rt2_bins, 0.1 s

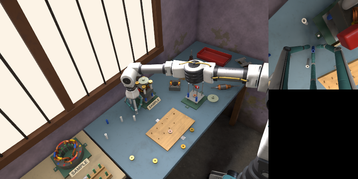R 752 -22 24, 0 0 -100, -97 -24 0, 28, tips 0 -20 200, 18 10 200, -17 10 200. Base. Camera 159 596 1004, 50 -54 -68, -81 -56 -15

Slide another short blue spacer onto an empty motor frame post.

0 128 128 128 128 128 128 218 128 129 129 127 127 129 130 127 129 128 128 128
